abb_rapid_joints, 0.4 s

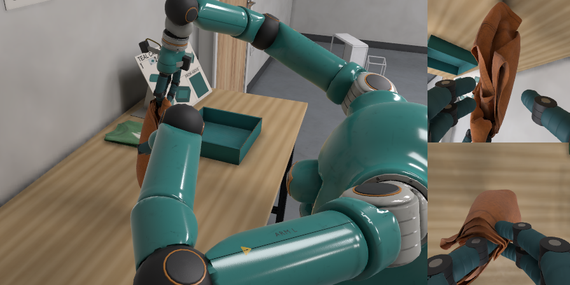R joints 116 50 -66 86 93 -103 152, 534 -109 1154, 25 -7 -97, -1 -100 7, 0, tips 0 -8 146, 12 4 147, -12 6 147. L joints 89 72 -55 126 -96 49 117, 465 38 1107, 41 -66 -62, 83 56 -5, 45, tips 0 32 146, 12 -31 147, -12 -31 147. Torso joints 462. Base. Camera 157 741 1548, 24 -84 -48, -96 -29 3
T_ROB_R: MoveAbsJ [115.8,49.9,-66.3,86.0,93.1,-103.1,152.0], vmax, fine, tool0;
T_ROB_R: g_MoveTo 0.0;
T_ROB_R: Set_thumb [0.0,-8.0,145.8];
T_ROB_R: Set_index [11.5,4.1,147.0];
T_ROB_R: Set_middle [-11.5,6.2,146.9];
T_ROB_L: MoveAbsJ [89.0,72.0,-54.8,126.3,-96.3,48.9,117.1], vmax, fine, tool0;
T_ROB_L: g_MoveTo 45.1;
T_ROB_L: Set_thumb [0.0,31.6,145.9];
T_ROB_L: Set_index [11.5,-30.7,146.7];
T_ROB_L: Set_middle [-11.5,-30.5,146.6];
Set_torso [462.1];
Set_base [0.0,0.0,0.0];

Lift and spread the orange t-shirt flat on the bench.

T_ROB_R: Set_thumb [0.0,25.0,124.0];
T_ROB_R: Set_index [11.5,-22.4,131.2];
T_ROB_R: Set_middle [-11.5,-19.6,132.1];
T_ROB_L: g_MoveTo 45.0;
T_ROB_L: Set_thumb [0.0,31.8,145.9];
T_ROB_L: Set_index [11.5,-30.8,146.7];
T_ROB_L: Set_middle [-11.5,-31.3,146.6];
Set_base [-0.1,-0.2,0.0];
